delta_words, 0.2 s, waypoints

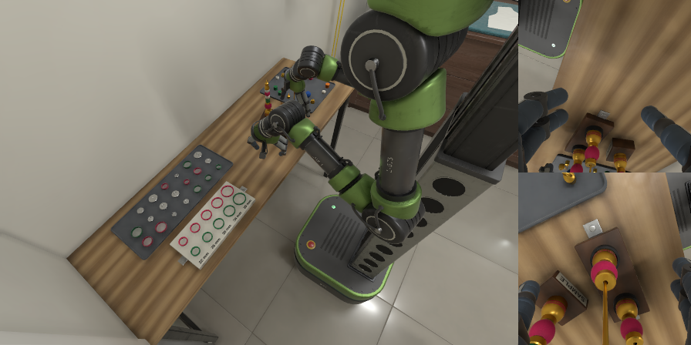R 83 714 810, 0 100 -1, 59 0 -81, 126, tips 0 -74 146, 12 73 147, -12 73 147. L -20 694 574, 6 96 27, -97 0 24, 71, tips 0 45 145, 12 -43 146, -12 -43 147. Base. Camera 1629, -7 82 56, 100 8 0

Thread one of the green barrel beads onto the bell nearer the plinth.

R up 30 tipaway 0 close 20t500513500i500487500m500486500 L right 0 tipaway 0 open 1t500500500i500500500m500500500 B500499500
